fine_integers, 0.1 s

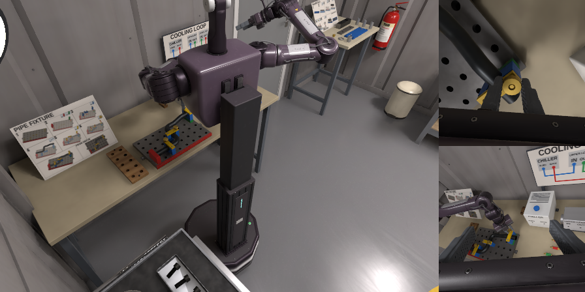R 374 -381 566, 62 61 -50, 51 -79 -33, 110. L 504 -61 116, 0 0 -100, 80 -60 0, 27. Base. Camera -759 553 1126, 58 -41 -70, -57 -82 0
37445,-38126,56626,-22811,-4423,-11226,11000,50355,-6083,11564,-28050,-14125,63,2689,0,0,0

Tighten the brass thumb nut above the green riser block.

37438,-38109,56635,-22820,-4430,-11222,11000,50423,-6031,11585,-30552,-7182,68,0,-7,10,1
